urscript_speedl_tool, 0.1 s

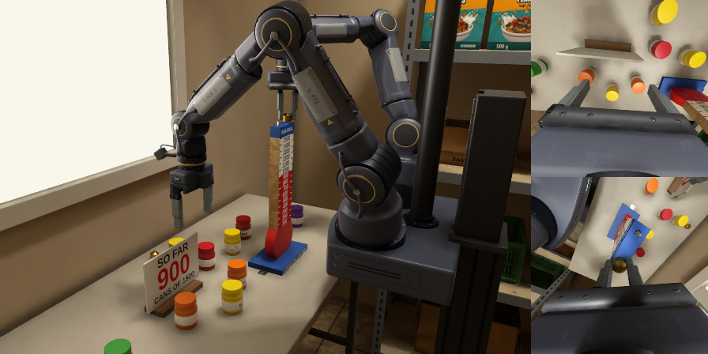R 64 195 1205, 0 100 0, -99 0 -13, 25. L -170 404 976, 0 100 0, 46 0 89, 107. Base. Camera 626, 0 30 95, 100 -1 0

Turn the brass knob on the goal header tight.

speedl(in_tool([0.000, 0.000, 0.000, -0.04, 0.00, 2.10]), a=5) # right
rq_move(220) # right
speedl(in_tool([0.000, 0.000, 0.000, 0.00, 0.00, 0.00]), a=5) # left
rq_move(7) # left
set_base([0.000, 0.000, 0.00])
